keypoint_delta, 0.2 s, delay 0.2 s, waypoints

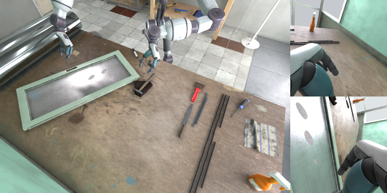R -630 822 932, -39 75 -53, 82 3 -57, 27, tips 21 25 153, 22 90 154, 9 55 93. L 2 765 750, -57 65 -51, -67 0 75, 42, tips 21 -15 153, 22 -101 155, 9 -54 92. Camera 1018, 0 83 56, 100 0 0

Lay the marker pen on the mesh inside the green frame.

R582517556542507474529505502t501513498i501489498m500500498 L540497492500502498508502494t500500500i499500500m500500500
